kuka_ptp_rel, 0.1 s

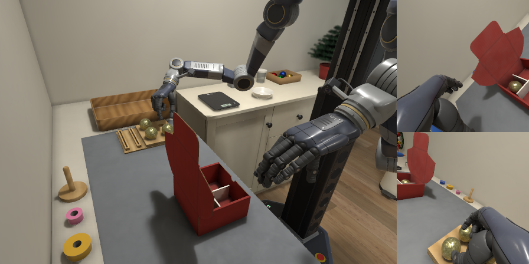R joints 66 28 -38 71 72 -78 -54, 497 -328 95, 10 44 -89, 88 38 29, 31, tips 15 15 124, 15 78 125, 6 44 74, -10 40 66, -21 39 60. L joints 60 25 -43 116 35 -83 -16, 489 278 245, 25 0 -97, -93 26 -25, 96, tips 15 12 123, 21 -106 124, 4 -106 125, -13 -107 122, -28 -104 102. Torso joints 681. Base. Camera 812 503 545, -42 -75 -51, -88 48 3

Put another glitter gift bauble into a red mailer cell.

R: PTP_REL {A1 -0.69, A2 -0.17, A3 -0.04, A4 -1.72, A5 -0.17, A6 0.90, A7 -0.97}
R: GRIP(36.0)
R: SET_thumb({thumb_x -0.2, thumb_y -6.3, thumb_z 0.0})
R: SET_index({index_x 0.0, index_y 6.3, index_z 0.0})
